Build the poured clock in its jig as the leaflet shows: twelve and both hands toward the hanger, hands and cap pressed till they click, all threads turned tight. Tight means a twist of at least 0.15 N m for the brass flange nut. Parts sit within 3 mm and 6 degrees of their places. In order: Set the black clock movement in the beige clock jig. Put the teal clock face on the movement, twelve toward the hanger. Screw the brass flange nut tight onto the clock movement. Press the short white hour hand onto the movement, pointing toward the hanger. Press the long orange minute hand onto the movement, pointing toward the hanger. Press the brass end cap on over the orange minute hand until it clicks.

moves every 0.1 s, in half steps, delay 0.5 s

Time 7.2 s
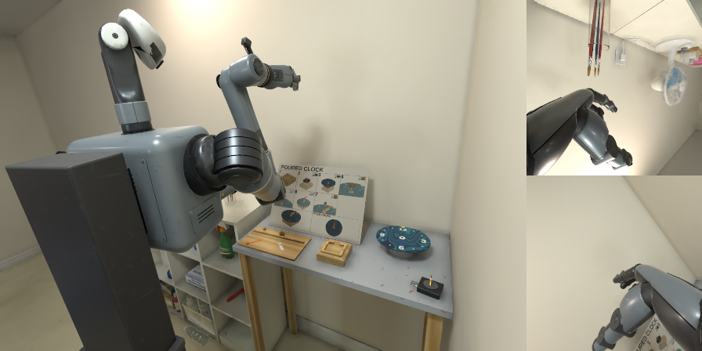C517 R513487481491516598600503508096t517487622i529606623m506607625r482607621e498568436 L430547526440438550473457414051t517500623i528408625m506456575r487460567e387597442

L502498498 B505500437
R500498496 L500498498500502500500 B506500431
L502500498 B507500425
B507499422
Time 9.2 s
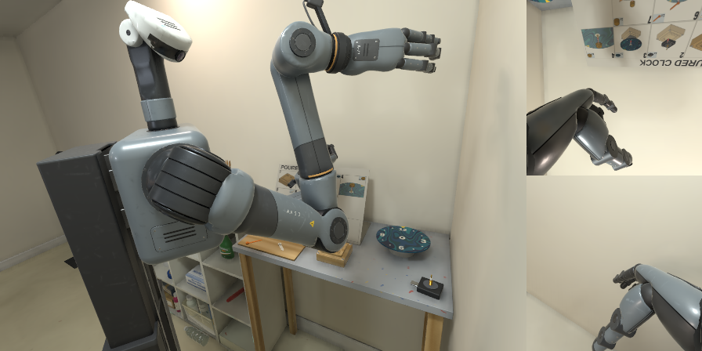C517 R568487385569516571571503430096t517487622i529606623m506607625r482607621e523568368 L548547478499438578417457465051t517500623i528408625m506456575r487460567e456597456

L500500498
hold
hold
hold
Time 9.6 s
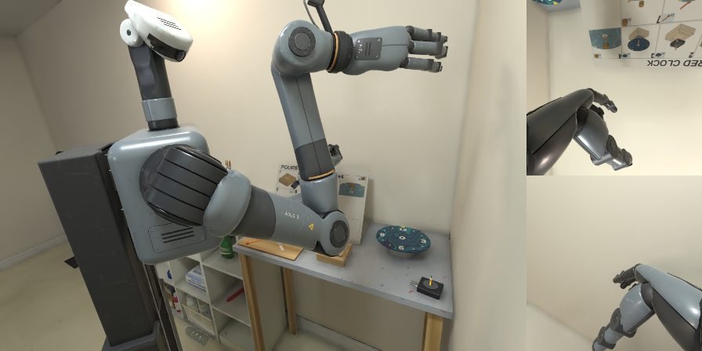C517 R568487384570516570570503429096t517487622i529606623m506607625r482607621e523568367 L549547477500438578416457466051t517500623i528408625m506456575r487460567e457597455

L511516484486496490500e528490497
L525532469471490477500e558480492
L536544453459486469500e579470481
L542552447453482464500e581466459
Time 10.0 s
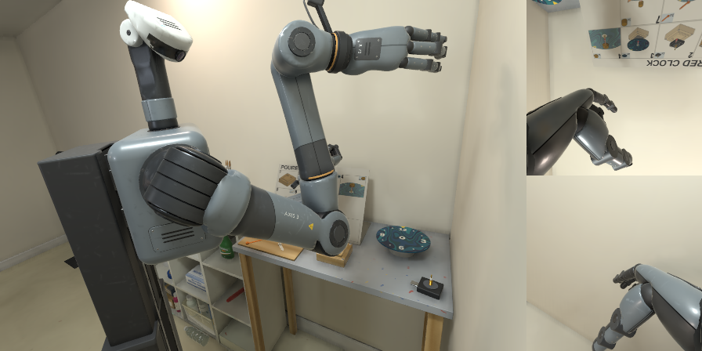C517 R568487384570516570570503429096t517487622i529606623m506607625r482607621e523568367 L549547477500438578416457466051t517500623i528408625m506456575r487460567e457597455

L542554445449482460500e576462444
L540554443447482460500e568458452
L538554445447482460500e563456464
L538554449447482460500e555456470
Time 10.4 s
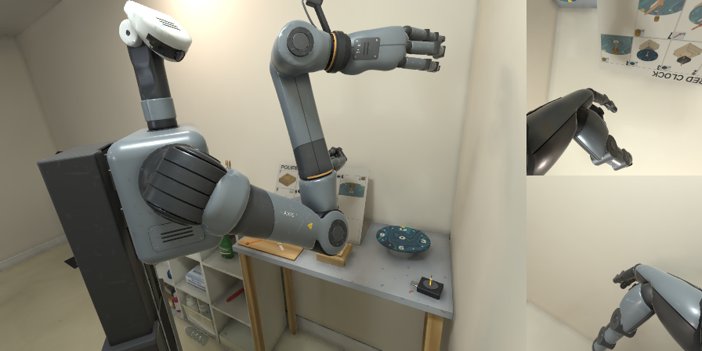C517 R568487384570516570570503429096t517487622i529606623m506607625r482607621e523568367 L553554471486455588413463468051t517500623i528408625m506456575r487460567e467594454

L538554451449482460500e543460475
L538554451449482460500e535464479
L536554451447482458500e527472485
L534552451447482458500e518478491
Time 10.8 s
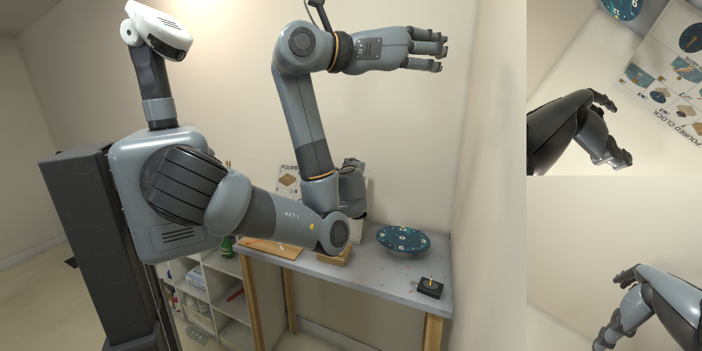C517 R568487384570516570570503429096t517487622i529606623m506607625r482607621e523568367 L561567460466497594409477466051t517500623i528408625m506456575r487460567e482585443

L534554453447482458500e512486496
L534556455447482458500e506494504
L533556457449482458500e500502512
L533556457449482458500e495508520
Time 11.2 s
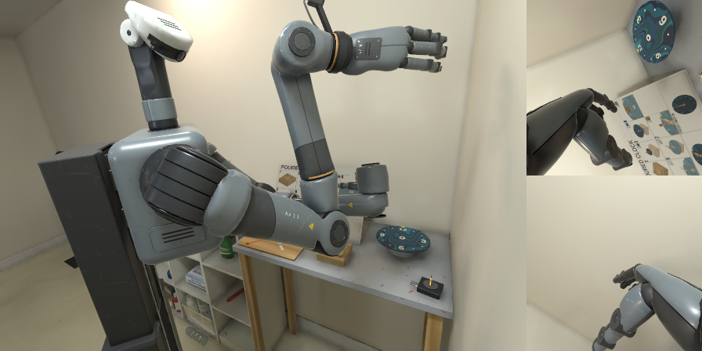C517 R568487384570516570570503429096t517487622i529606623m506607625r482607621e523568367 L569581449459542581409491459051t517500623i528408625m506456575r487460567e491577439

L531558457447482460500e489514526
L529558457447482460500e485518530
L531558457449482458500e481520535
L531560457449482458500e477522539
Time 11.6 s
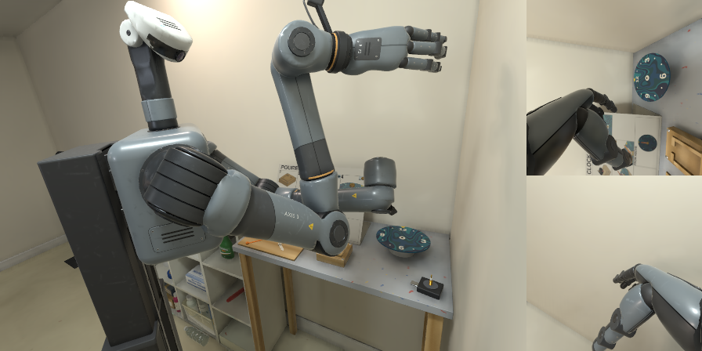C517 R568487384570516570570503429096t517487622i529606623m506607625r482607621e523568367 L576594438468579552414500448051t517500623i528408625m506456575r487460567e493574439

L529564457447482458500e475522541
L529564457447482458500e475520541
L530566455449482458500e477518539
L527566457451482460500e477518523
